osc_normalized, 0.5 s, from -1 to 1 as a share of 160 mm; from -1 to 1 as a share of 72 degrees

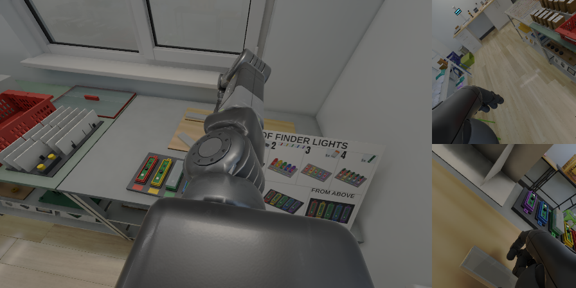R 56 -693 32, 0 0 -100, 0 100 0, 26, tips 16 18 106, 16 75 107, 7 43 74, -10 40 66, -22 39 60. L 516 140 524, 0 0 -100, -100 0 0, 96, tips 15 12 123, 21 -106 124, 4 -106 125, -13 -107 122, -28 -104 102. Base. Head -81 47. Camera 23 -82 600, 7 -67 -74, -99 -15 4

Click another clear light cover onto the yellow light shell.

[0.000, 0.004, -0.075, -0.007, 0.005, 0.000, 0.45, 0.000, 0.000, 0.000, 0.000, 0.000, 0.000, 0.000, 0.000, 0.000, 0.000, 0.000, 0.000, 0.000, 0.000, 0.000, 0.000, 0.000, 0.000, 0.000, 0.000, 0.000, -1.00, 0.000, 0.000, 0.000, 0.000, 0.000, 0.000, 0.000, 0.000, 0.000, 0.000, 0.000, 0.000, 0.000, 0.000, 0.000, 0.000, 0.000, 0.000, 0.000, 0.000]
